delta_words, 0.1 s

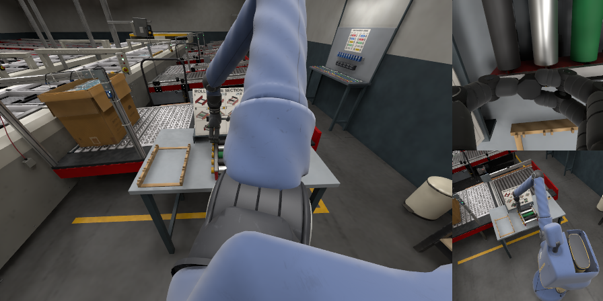R -61 555 845, 0 100 -1, -13 -1 -99, 17, tips 0 -21 157, 15 18 158, -15 19 159. Base. Head -74 37. Camera 653, 0 60 80, 100 0 0

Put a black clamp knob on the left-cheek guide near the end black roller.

R left 2 down 3 near 4 cw 26 tipright 1 close 15t500517492i500489495m500486493 B500500500 E500500
